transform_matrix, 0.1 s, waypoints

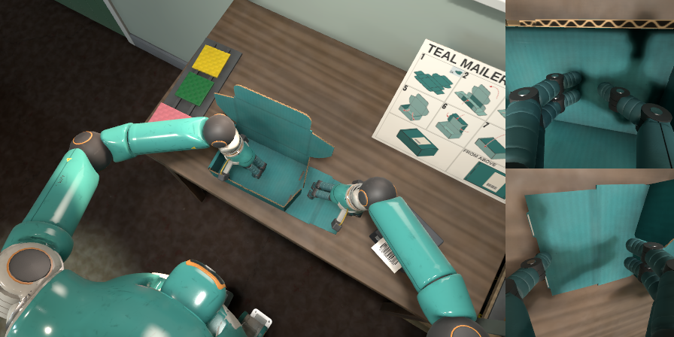R 486 -131 36, -1 34 -94, -6 94 34, 83, tips 0 -53 145, 12 48 147, -12 48 147. L 466 99 23, 6 -21 -98, 0 98 -21, 18, tips 0 17 145, 12 -17 147, -12 -18 147. Base. Camera 228 -149 1042, 22 23 -95, 51 -85 -8
right matrix: -0.998 -0.056 -0.014 0.486 -0.057 0.940 0.335 -0.131 -0.006 0.335 -0.942 0.036; gripper: 0.083; thumb: 0.000 -0.053 0.145; index: 0.012 0.048 0.147; middle: -0.012 0.048 0.147
left matrix: -0.998 0.001 0.061 0.466 -0.012 0.978 -0.207 0.099 -0.060 -0.208 -0.976 0.023; gripper: 0.018; thumb: 0.000 0.017 0.145; index: 0.012 -0.017 0.147; middle: -0.012 -0.018 0.147
base: 0.000 0.000 0.000

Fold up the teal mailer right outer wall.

right matrix: -0.999 -0.048 -0.015 0.486 -0.051 0.937 0.346 -0.126 -0.003 0.346 -0.938 0.046; gripper: 0.068; thumb: 0.000 -0.047 0.146
left matrix: -0.998 -0.001 0.057 0.465 -0.013 0.977 -0.214 0.101 -0.056 -0.214 -0.975 0.010; gripper: 0.035; thumb: 0.000 0.034 0.149; index: 0.012 -0.018 0.147
